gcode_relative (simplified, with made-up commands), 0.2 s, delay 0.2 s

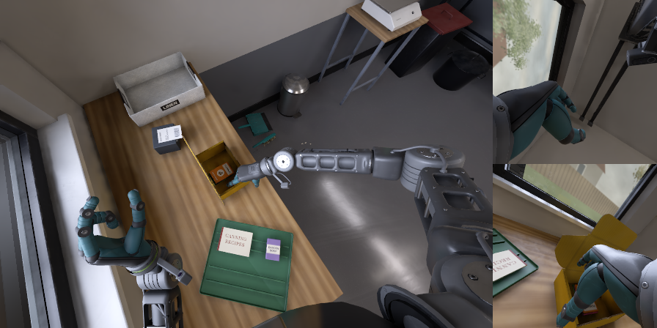R 419 -89 148, -2 27 -96, 31 92 25, 71, tips 15 -12 123, 15 106 124, 6 43 74, -10 40 66. L 346 147 595, 71 -46 54, 12 -67 -73, 25, tips 15 -19 124, 16 -75 126, 6 -44 74, -10 -40 66. Base. Head -22 68. Camera 213 -21 897, 35 -14 -93, -37 -93 0

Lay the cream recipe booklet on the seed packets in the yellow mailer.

T1 G91 G1 X-33.1 Y8.9 Z-5.4 A-1.6 B-5.0 C12.2 S71.1
T2 G91 G1 X0.0 Y0.0 Z0.0 A0.0 B0.0 C0.0 S24.4
